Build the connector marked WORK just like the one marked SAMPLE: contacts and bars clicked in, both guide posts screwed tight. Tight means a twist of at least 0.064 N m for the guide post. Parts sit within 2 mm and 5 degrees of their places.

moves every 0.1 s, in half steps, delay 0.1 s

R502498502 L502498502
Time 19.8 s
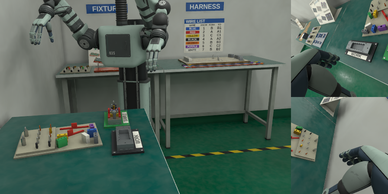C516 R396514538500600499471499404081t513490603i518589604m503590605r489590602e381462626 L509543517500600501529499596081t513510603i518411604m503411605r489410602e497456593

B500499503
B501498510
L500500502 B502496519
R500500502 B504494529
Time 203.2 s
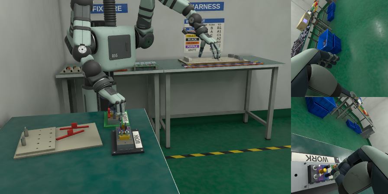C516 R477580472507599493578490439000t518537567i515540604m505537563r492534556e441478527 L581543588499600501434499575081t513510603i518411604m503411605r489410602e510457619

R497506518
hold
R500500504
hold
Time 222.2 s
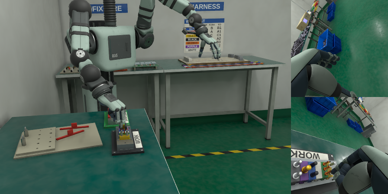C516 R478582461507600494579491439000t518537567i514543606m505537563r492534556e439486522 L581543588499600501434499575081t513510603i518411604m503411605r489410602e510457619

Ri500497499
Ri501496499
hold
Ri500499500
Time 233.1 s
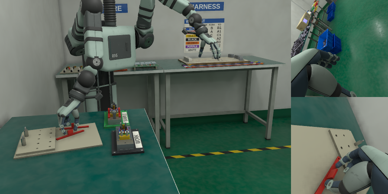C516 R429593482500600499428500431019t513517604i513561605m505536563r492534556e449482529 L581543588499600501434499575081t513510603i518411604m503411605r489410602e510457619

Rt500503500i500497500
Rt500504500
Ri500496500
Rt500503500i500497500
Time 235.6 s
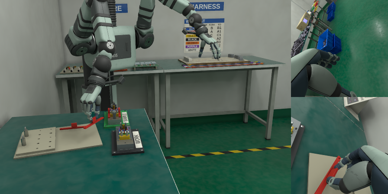C516 R456578475500600500462500407010t513524604i513554605m506538554r492536549e454474539 L581543588499600501434499575081t513510603i518411604m503411605r489410602e510457619

R595462479498458500500
R595466479498456498500
R583492480500458498500
R569524484500462500500
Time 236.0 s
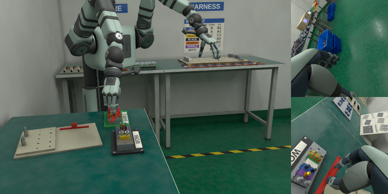C516 R477570470500600499493499400010t513524604i513554605m506538554r492536549e456473542 L581543588499600500434499575081t513510603i518411604m503411605r489410602e510457619

R543548490500474500500
R518554497500488498500
R504546500
R498532502
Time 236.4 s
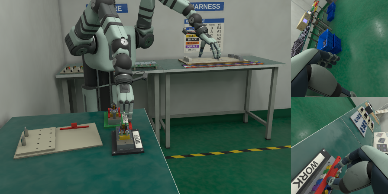C516 R487579468500600500512500401010t513524604i513554605m506538554r492536549e459480537 L581543588499600501434499575081t513510603i518411604m503411605r489410602e510457619

R498516502
R498506502
hold
hold
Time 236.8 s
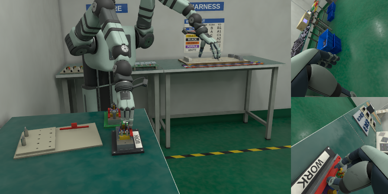C516 R487583468501600500512500401010t513524604i513554605m506538554r492536549e460483536 L581543588499600500434499575081t513510603i518411604m503411605r489410602e510457619

R498502502
R498508504500500502500
R498508504
R498506502
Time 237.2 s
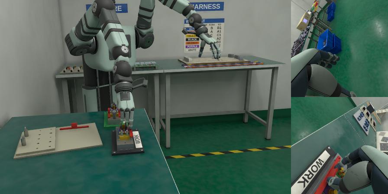C516 R487584468500600500512500401010t513524604i513554605m506538554r492536549e461484535 L581543588499600500434499575081t513510603i518411604m503411605r489410602e510457619

R498506500
R498506502
R498506502
R498506502
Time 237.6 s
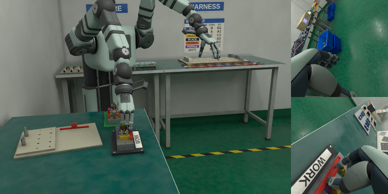C516 R487586468500600500512500401010t513524604i513554605m506538554r492536549e461485535 L581543588499600501434499575081t513510603i518411604m503411605r489410602e510457619

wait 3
Rt501511497i502489497
Rt502518494i503483494
R500502502t502519494i503482494m500500499r500500499
R500506502
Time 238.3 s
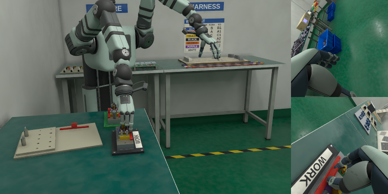C516 R487587468500600500512500401008t513525604i514554605m506538554r492536548e461486535 L581543588499600500434499575081t513510603i518411604m503411605r489410602e510457619

R500508502t501518494
R498510502m500500499r500501499
R498514502t502518494
R498516502
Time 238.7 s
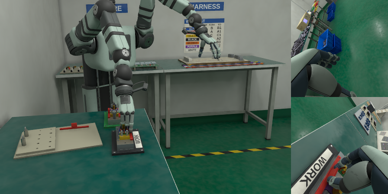C516 R487587468500600499512499401008t512525604i514554605m506538553r492536547e461486534 L581542589499600500434499575081t513510603i518411604m503411605r489410602e510457619

hold
hold
R498516502
R498518502
R498518502
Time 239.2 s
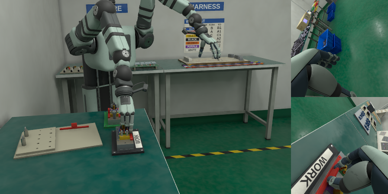C516 R487588468500600499512499401008t513525604i514554605m506538553r492537547e462487534 L581543589499600500434499575081t513510603i518411604m503411605r489410602e511457619

hold
hold
R498518504t502520493i502482493
R498522504t503521493i503481493
hold
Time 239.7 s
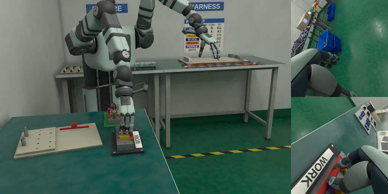C516 R487588468500600499512499401008t512525604i513553605m506538553r492537547e462487534 L581543589499600500434499575081t513510603i518411604m503411605r489410602e511457618

Rt503521492i503480492
hold
hold
R494512500
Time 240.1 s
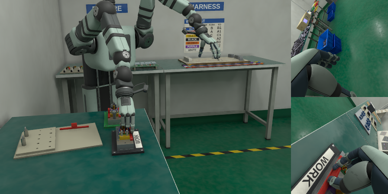C516 R487589468501600499512499401006t511526603i516551605m506538553r492537547e462488534 L581543589499600500434499575081t513510603i518411604m503411605r489410602e511457618

R492506500t503515496i500487495
Rt501505499i500495499
Rt500499500i501500500
R492506502i501501500
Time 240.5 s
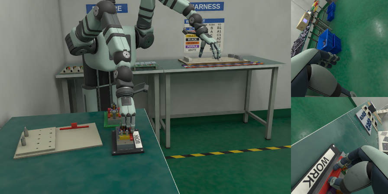C516 R488589468500600499513499401007t510525603i515551604m506538553r492537547e462487534 L581543589499600500434499575081t513510603i518411604m503411605r489410602e511457619

Ri500502500
Rt500499500
Rt500497500i500505500
Rt500495500i500506500
Rt500494501i500507501
Rt500494501i499506501
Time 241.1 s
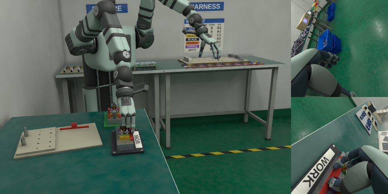C516 R487589468500600499513499401009t510523603i517553604m506538553r492537547e462487534 L581543589499600500434499575081t513510603i518411604m503411605r489410602e510457619

R494504502t500494501i500506502
hold
Rt499495500i500505501
hold
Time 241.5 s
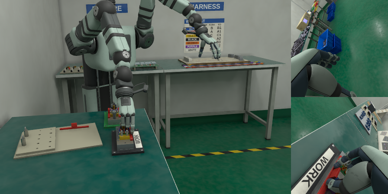C516 R487589468500600499512499401015t512519604i516556605m506538553r492537547e462487534 L581543589499600500434499575081t513510603i518411604m503411605r489410602e510457619

Rt498498500
R496504502t498499500
R496498502t498500500
R496488502
R496478500t498501500
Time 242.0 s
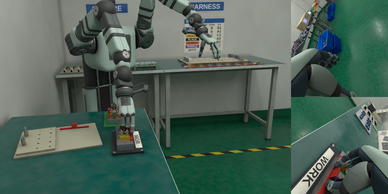C516 R487589468500600499512499401018t511517603i516558605m506538553r492537547e462487534 L581543588499600500434499575081t513510603i518411604m503411605r489410602e510457619

R496468502i500498500
R492456506t499502500m500500501r500499501
R483444509500494500500t501500501i498499500m500499505r500499504
R457450524500472500500t502500501i497501500m500500505
